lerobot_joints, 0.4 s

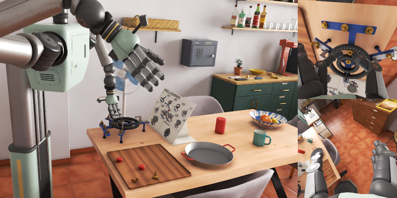R joints 52 103 -15 131 -67 4 -131, 497 -411 641, 79 9 -60, -4 -98 -19, 126, tips 0 -75 145, 23 74 147, 0 74 147, -23 74 147. L joints 39 107 -104 121 -18 -8 32, 178 491 137, 12 -12 -98, -51 84 -17, 22, tips 0 21 145, 23 -102 129, 0 -19 146, -23 -100 132. Torso joints 885. Base. Camera 538 -1171 789, -7 95 -29, 99 10 6
{"right_j1.pos": 52.5, "right_j2.pos": 102.9, "right_j3.pos": -15.2, "right_j4.pos": 130.7, "right_j5.pos": -66.7, "right_j6.pos": 3.9, "right_j7.pos": -130.7, "right_grip.pos": 100, "right_thumb_x.pos": 0.0, "right_thumb_y.pos": -75.3, "right_thumb_z.pos": 145.1, "right_index_x.pos": 23.0, "right_index_y.pos": 73.6, "right_index_z.pos": 146.7, "right_middle_x.pos": 0.0, "right_middle_y.pos": 73.6, "right_middle_z.pos": 146.7, "right_ring_x.pos": -23.0, "right_ring_y.pos": 73.6, "right_ring_z.pos": 146.7, "left_j1.pos": 38.6, "left_j2.pos": 107.4, "left_j3.pos": -104.2, "left_j4.pos": 120.9, "left_j5.pos": -18.3, "left_j6.pos": -7.6, "left_j7.pos": 32.1, "left_grip.pos": 17, "left_thumb_x.pos": 0.0, "left_thumb_y.pos": 20.5, "left_thumb_z.pos": 144.8, "left_index_x.pos": 23.0, "left_index_y.pos": -102.4, "left_index_z.pos": 129.3, "left_middle_x.pos": 0.0, "left_middle_y.pos": -18.9, "left_middle_z.pos": 146.2, "left_ring_x.pos": -23.0, "left_ring_y.pos": -99.6, "left_ring_z.pos": 131.9, "t1.pos": 885.0, "forward.pos": 0.0, "left.pos": 0.0, "turn_left.pos": 0.0}

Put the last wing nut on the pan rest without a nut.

{"right_j1.pos": 52.5, "right_j2.pos": 102.9, "right_j3.pos": -15.4, "right_j4.pos": 130.8, "right_j5.pos": -66.6, "right_j6.pos": 3.9, "right_j7.pos": -130.7, "right_grip.pos": 100, "right_thumb_x.pos": 0.0, "right_thumb_y.pos": -75.3, "right_thumb_z.pos": 145.1, "right_index_x.pos": 23.0, "right_index_y.pos": 73.6, "right_index_z.pos": 146.8, "right_middle_x.pos": 0.0, "right_middle_y.pos": 73.6, "right_middle_z.pos": 146.8, "right_ring_x.pos": -23.0, "right_ring_y.pos": 73.6, "right_ring_z.pos": 146.8, "left_j1.pos": 43.8, "left_j2.pos": 96.5, "left_j3.pos": -97.9, "left_j4.pos": 128.4, "left_j5.pos": -34.5, "left_j6.pos": -19.8, "left_j7.pos": 48.0, "left_grip.pos": 17, "left_thumb_x.pos": 0.0, "left_thumb_y.pos": 20.0, "left_thumb_z.pos": 144.8, "left_index_x.pos": 23.0, "left_index_y.pos": -102.4, "left_index_z.pos": 129.4, "left_middle_x.pos": 0.0, "left_middle_y.pos": -19.0, "left_middle_z.pos": 146.1, "left_ring_x.pos": -23.0, "left_ring_y.pos": -102.2, "left_ring_z.pos": 129.2, "t1.pos": 885.5, "forward.pos": 0.0, "left.pos": 0.0, "turn_left.pos": 0.0}
